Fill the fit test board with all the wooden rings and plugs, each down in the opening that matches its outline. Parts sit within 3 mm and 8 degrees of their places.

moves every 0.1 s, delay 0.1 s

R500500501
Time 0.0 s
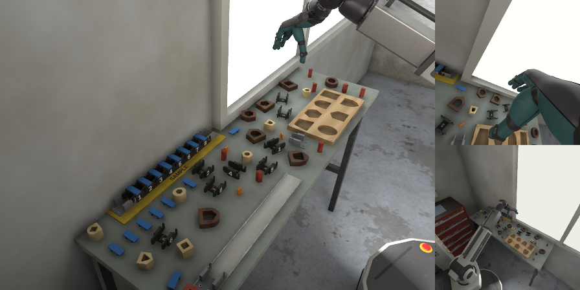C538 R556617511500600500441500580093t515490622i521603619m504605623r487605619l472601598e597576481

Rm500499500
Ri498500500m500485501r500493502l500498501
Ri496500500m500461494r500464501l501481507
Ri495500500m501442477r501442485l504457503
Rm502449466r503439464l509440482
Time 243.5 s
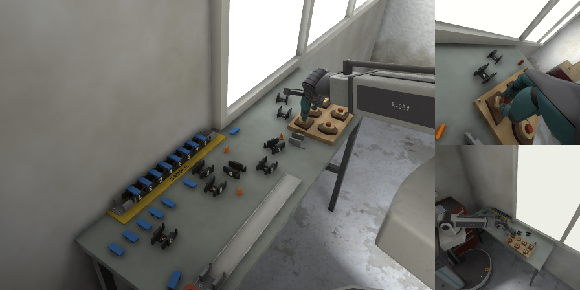C538 R580679516501600504525496597008t516536621i524560622m507559623r492529564l483531557e586621465

Ri500501500m500501500r499500500l499500500
Ri500501500r500500499l499500500
Rt500499500i500502500m500501500r500500499l500500501
Rt500497500i500505500m500503500l501500500
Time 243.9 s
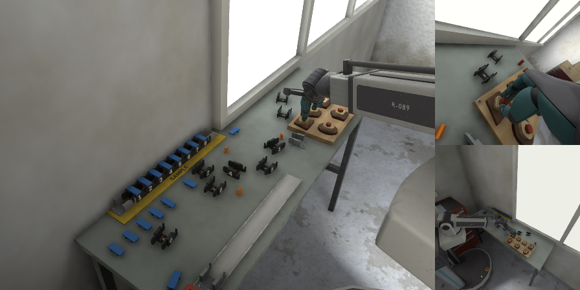C538 R580679517501600504525496597012t516534622i524561623m507560623r492529564l482531556e586621466

Rt500494500i500507500m499508500r500500503l501500504
Rr500499506l500500504
Rm500504500r499501509l500500507
R500498501i500501500l500501509
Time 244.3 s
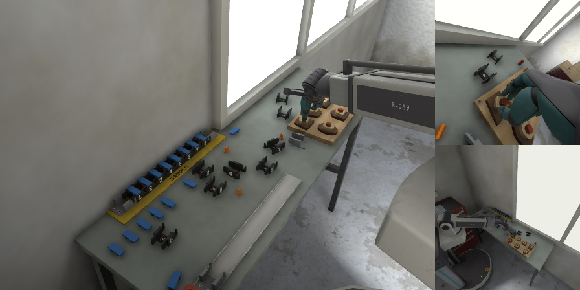C538 R579679517501600504524496597024t515529622i524568623m506567623r492528568l482531560e586621466

R500488502i500499500r499502507l500501509
R502479506500499500500r500502504
R506475518500495500500r500501503
R511478533499491500500l500501502
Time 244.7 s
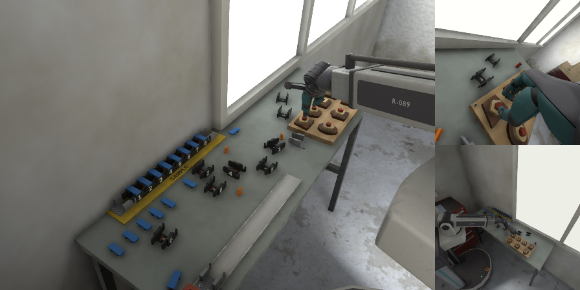C538 R580673518501600504523496597024t515528622i524567623m507567623r492531577l482532569e586617466

R517484548499488500500
R521492558499486500500
R522497562499485500500l500500501
R522499564500484501500
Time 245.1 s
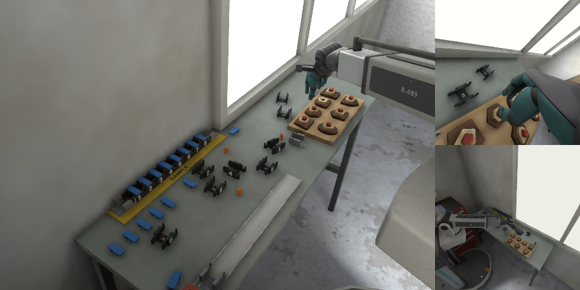C538 R587667539501600502505498600024t515528622i524567623m507567623r492531578l482532570e595611483

R523501564500484501500
R523502562499484500500
R520503558499485500500
R518505552500487500500
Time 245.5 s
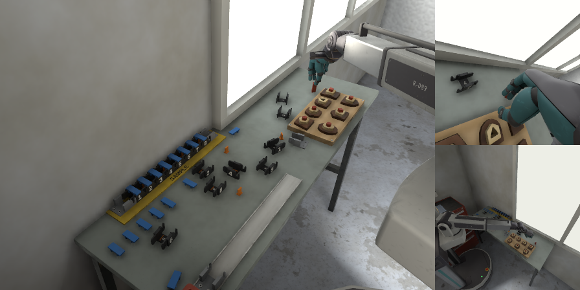C538 R597667565500600500481500598024t515528622i524567623m507567623r492531578l482532570e608611511

R514508542500490500500
R511510531500492500500
R507514520500495500500
R503516510
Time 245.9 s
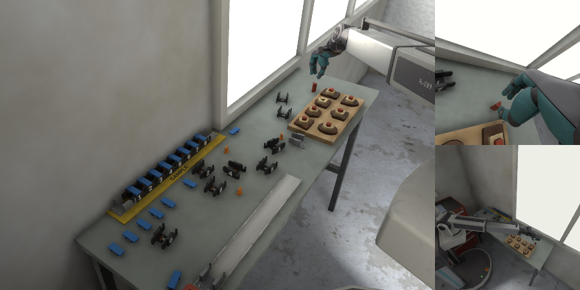C538 R602671582500600499467501595024t515528622i524567623m507567623r492531578l482532570e617614531

R501511503501499500500
hold
R499500500500500500500
hold
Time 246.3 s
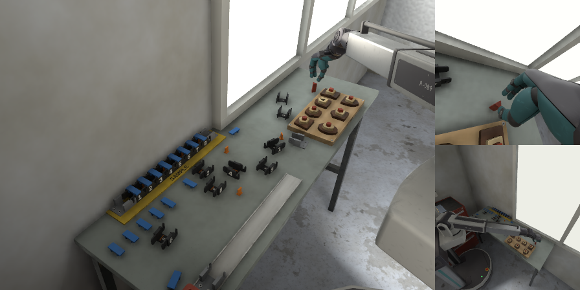C538 R603674583500600500466500594024t515528622i524567623m507567623r492531578l482532570e618618534

R499501500t500501500m500498499
R499508500t500504500i500497500m500494499
R499515501m500495500
R499519501t500504500i500497500m500496500
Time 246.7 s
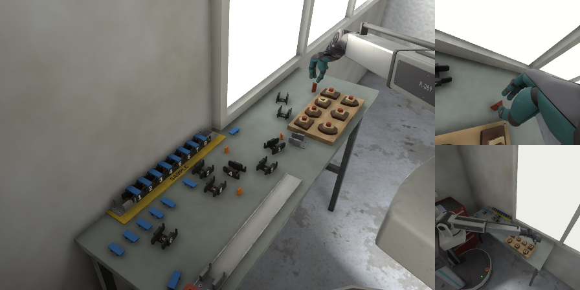C538 R603677583500600499466500594020t515530622i524565623m507564622r492531578l482532570e618619534

R499519500t500504500i500497500m500496500
R499512500i500497500m500495500
Rt499503500i500497499
Rt499503500i500496499
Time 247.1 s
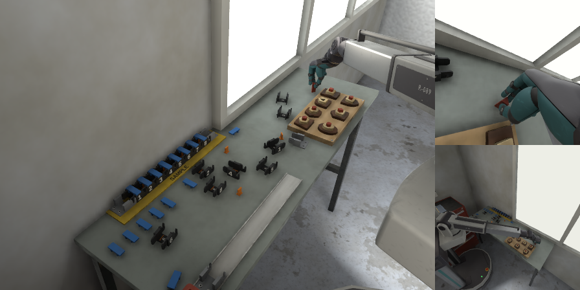C538 R602683583499600499466500594011t516534622i524562623m507559623r492531578l482532570e618625535

Rt500504500
Rt500499500i500499500
hold
hold
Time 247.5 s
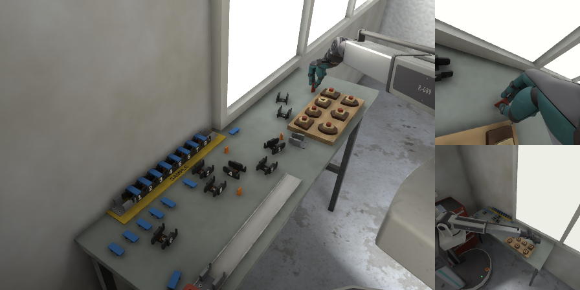C538 R602683583500600499466500594009t515535622i524560622m507558623r492531578l482532570e618625535

hold
hold
hold
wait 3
Rt501506498i499502500m500498499
